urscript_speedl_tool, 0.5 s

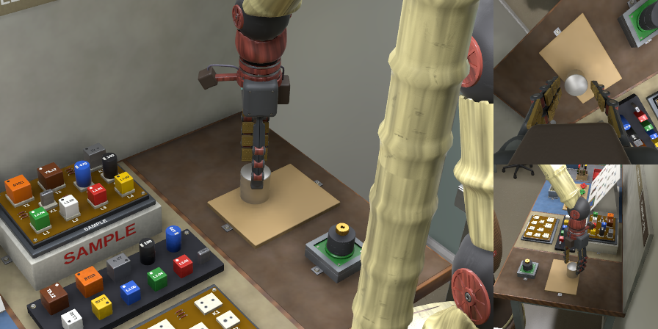R 42 831 1080, 1 100 -1, 5 -1 -100, 65. Camera 1744, 2 61 79, 100 -3 0

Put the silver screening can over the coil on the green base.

speedl(in_tool([-0.001, 0.001, 0.015, 0.00, 0.00, 0.00]), a=5)
rq_move(165)
